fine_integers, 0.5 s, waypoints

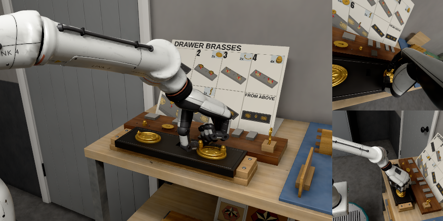R 559 -139 51, 0 0 -100, 87 -50 0, 6, tips 23 47 154, 26 86 157, 9 62 104, -14 58 90, -31 56 83. Base. Camera -158 -458 471, 80 47 -37, 50 -87 -3
55873,-13877,5080,-27171,-15746,-71,553,2298,4705,15445,2606,8606,15650,868,6170,10376,-1431,5824,9029,-3065,5606,8281,0,0,0

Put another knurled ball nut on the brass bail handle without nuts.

56007,-13786,6324,-27171,-15747,-71,833,2456,4506,15467,2546,8714,15651,828,6190,10554,-1421,5769,9299,-3046,5549,8435,-3,7,6
